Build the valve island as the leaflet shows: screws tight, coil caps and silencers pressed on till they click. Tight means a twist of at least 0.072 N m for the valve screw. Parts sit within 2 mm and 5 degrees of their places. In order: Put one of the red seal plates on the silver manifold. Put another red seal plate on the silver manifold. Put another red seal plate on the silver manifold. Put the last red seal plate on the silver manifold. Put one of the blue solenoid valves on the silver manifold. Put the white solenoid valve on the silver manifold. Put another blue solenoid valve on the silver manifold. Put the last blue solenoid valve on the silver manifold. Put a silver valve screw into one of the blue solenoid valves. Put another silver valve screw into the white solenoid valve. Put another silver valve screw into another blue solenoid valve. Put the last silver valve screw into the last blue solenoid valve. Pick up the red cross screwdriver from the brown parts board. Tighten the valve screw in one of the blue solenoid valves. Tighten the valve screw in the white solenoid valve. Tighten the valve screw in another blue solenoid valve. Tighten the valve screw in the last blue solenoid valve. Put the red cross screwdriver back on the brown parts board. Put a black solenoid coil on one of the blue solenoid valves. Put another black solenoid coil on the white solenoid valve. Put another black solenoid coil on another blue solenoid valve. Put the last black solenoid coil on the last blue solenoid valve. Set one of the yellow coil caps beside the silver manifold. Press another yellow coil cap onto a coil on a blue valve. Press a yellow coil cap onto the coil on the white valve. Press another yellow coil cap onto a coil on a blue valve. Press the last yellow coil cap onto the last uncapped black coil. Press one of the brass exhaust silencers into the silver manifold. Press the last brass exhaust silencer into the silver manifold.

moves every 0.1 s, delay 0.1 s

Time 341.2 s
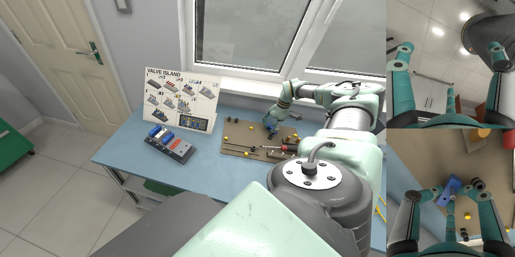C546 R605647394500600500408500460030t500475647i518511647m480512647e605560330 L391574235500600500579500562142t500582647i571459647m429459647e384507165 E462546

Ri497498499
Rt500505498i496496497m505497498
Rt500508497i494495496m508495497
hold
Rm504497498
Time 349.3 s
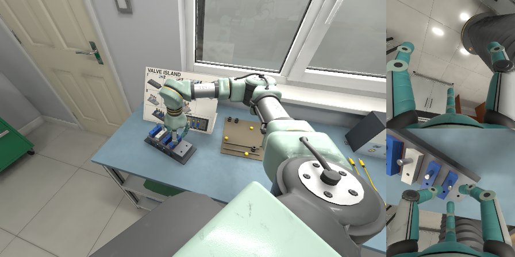C546 R482629362498600501584502445037t500473646i523514647m477513647e553566356 L391574235500600500579500562142t500582647i571459647m429459647e384507165 E462546

R558489494
R565497493
R566499493
R565500493499501499500
R565501493
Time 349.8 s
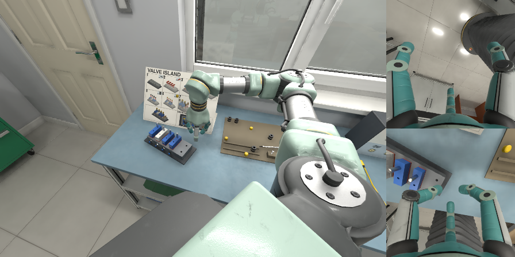C546 R506623360498600502583503444037t500473646i523514647m477513647e577561349 L391574235500600500579500562142t500582647i571459647m429459647e384507165 E462546

R564502493
R565503493
R565504492
R565505492500501499500
R564506493
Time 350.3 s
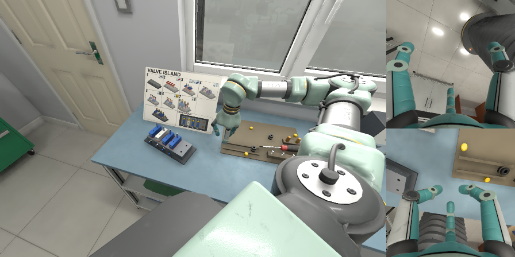C546 R536625357498600501583502444037t500473646i523514647m477513647e602557333 L391574235500600500579500562142t500582647i571459647m429459647e384507165 E462546

R564507493
R564508493
R564508493e527489457
R564509493500501499500e523490458
R563509493
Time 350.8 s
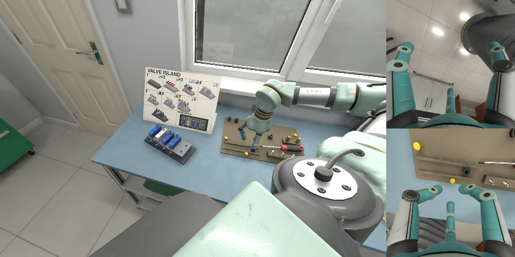C546 R565629355499600501582501443037t500473646i523514647m477513647e619550313 L391574235500600500579500562142t500582647i571459647m429459647e384507165 E462546

R563510492499501499500
R555511493
R537517495
R519519497
R506513499
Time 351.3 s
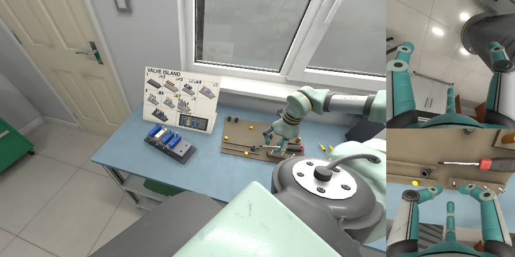C546 R589633353500600500582500442037t500473646i523514647m477513647e625545299 L391573235500600500579500562142t500582647i571459647m429459647e384506166 E462546

hold
hold
hold
hold
hold
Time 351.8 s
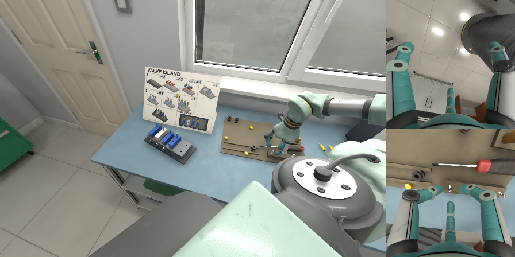C546 R592637352500600500582500442037t500473646i523514647m477513647e625546299 L391573235500600500579500562142t500582647i571459647m429459647e384506165 E462546

hold
hold
R499499499
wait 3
R500507499t500504500i495497500m504498500
R499515500
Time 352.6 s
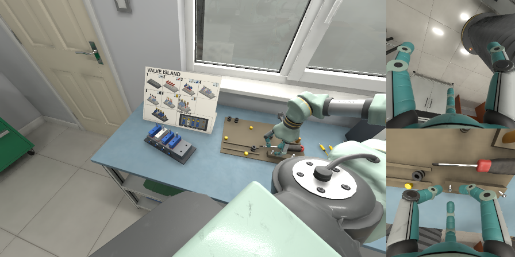C546 R592638352500600500582500442037t500473646i523514647m477513647e625546299 L391573235500600500579500562142t500582647i571459647m429459647e384506165 E462546

R499518500t500505500i495497500m504498500e499509506
R499514500t500504500i495497500m504498500e499508505
R500507499t500504500m504498500
Rt500501500i498498499m502499499
Rt500504499i494496497m506497498
